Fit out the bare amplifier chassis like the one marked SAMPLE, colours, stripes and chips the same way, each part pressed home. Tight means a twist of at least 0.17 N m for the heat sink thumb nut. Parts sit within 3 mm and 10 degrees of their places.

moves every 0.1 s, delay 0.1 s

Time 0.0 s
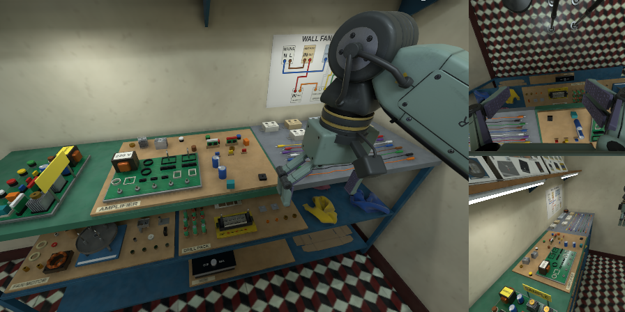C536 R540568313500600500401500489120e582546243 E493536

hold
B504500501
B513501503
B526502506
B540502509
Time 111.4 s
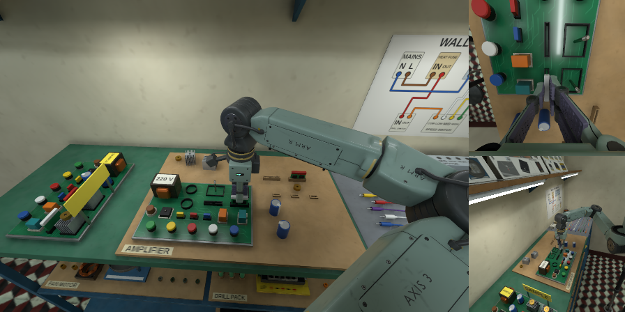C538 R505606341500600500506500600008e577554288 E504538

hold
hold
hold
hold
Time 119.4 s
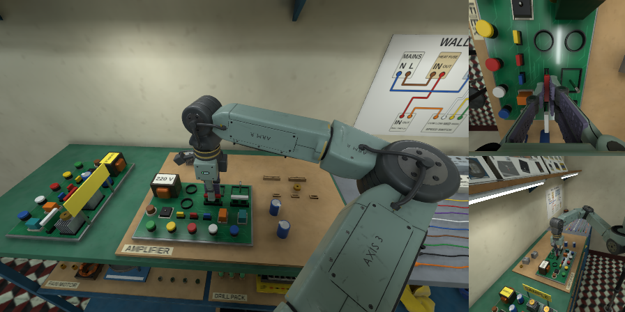C538 R485606342500600500507500600008e566553303 E504538

hold
R500499499500499500510
hold
R500500500500500500500
hold
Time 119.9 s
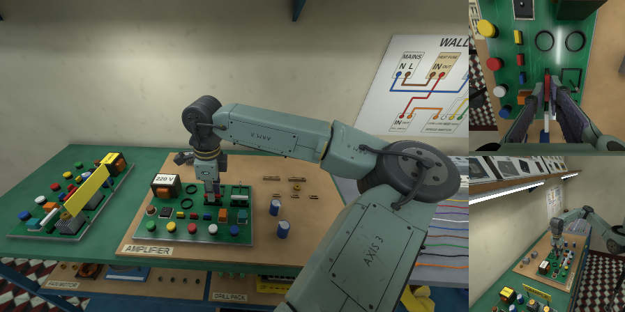C538 R485606342500600500506500600016e566553303 E504538

R500497500
R500489500
R503483500500500500527
R507482500500499500500
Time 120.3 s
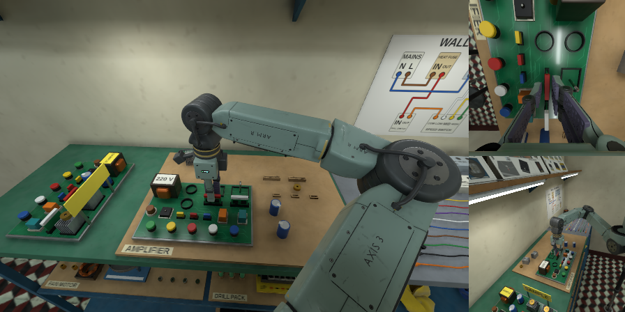C538 R485604342500600500506500600018e566552303 E504538

R517487498500497500500
R531494497500495500500
R545499496500493500500
R556501495500491500500
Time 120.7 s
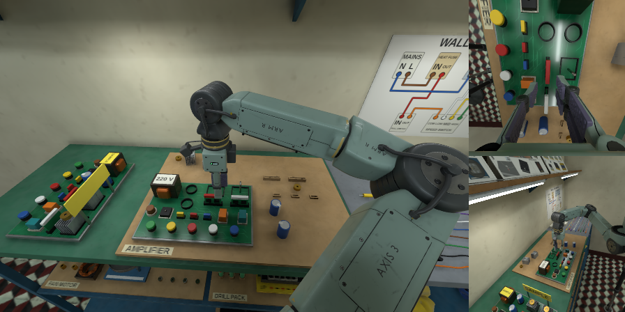C538 R492598342500600500502500600038e570551297 E504538

R559501494499490500500e528507455
R561501494499490499500e524501452
R554504495500491499500e518505460
R542512496500493499500e512503468
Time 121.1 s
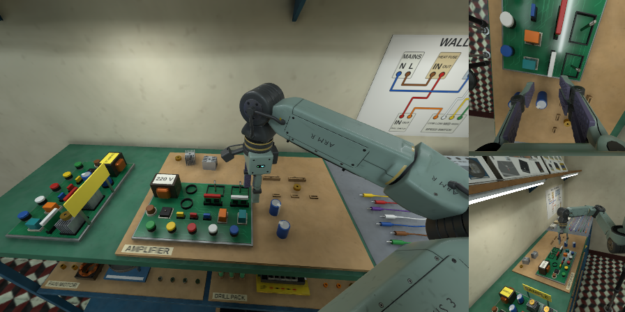C538 R517599339499600500488500599045e582555279 E504538

R528516498500496499500e507497475
R515516499500498499500e503498487
R504510500
R501505500
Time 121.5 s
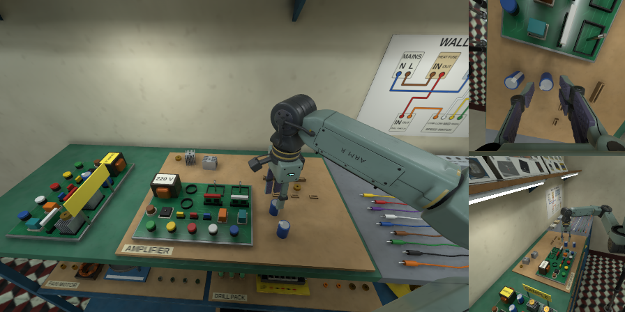C538 R530604338500600500481500598045e586556268 E504538

R500501500500500500500
hold
R500500500
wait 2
R500506500
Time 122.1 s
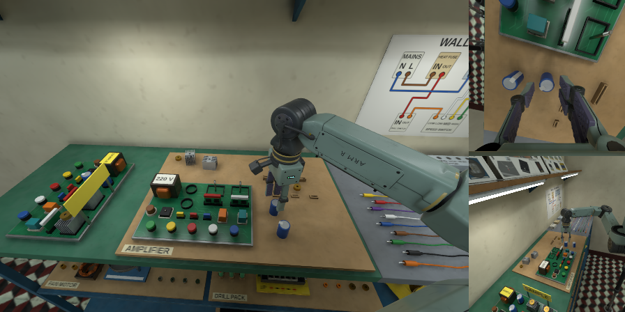C538 R531606338500600500481500598045e586557268 E504538

R501512500
R501515500
R500514500500500500472
R500510500
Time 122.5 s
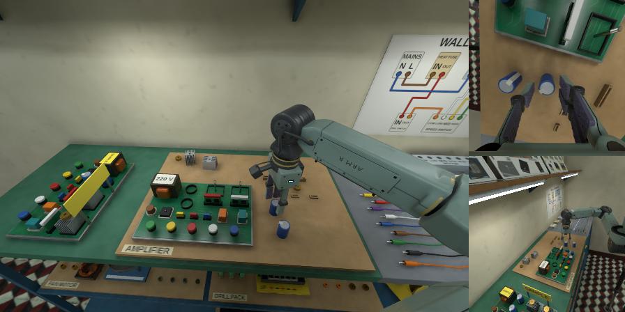C538 R531610338500600500481500598045e587559268 E504538

R500506500
hold
hold
hold
